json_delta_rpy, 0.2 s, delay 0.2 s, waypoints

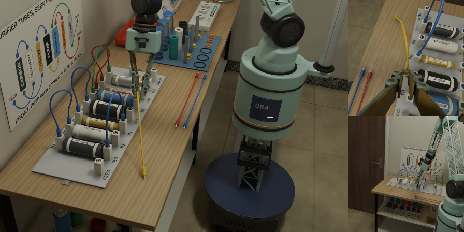R 416 -483 138, 33 4 -94, 10 -100 0, 13. Base. Camera 1765 -29 1075, -79 -18 -59, -26 96 5

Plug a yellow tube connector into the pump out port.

{"arm": {"position": {"x": -2.7, "y": -29.5, "z": -12.9}, "rotation": {"roll": 0.2, "pitch": -9.5, "yaw": 0.6}, "grip": 0.00}}
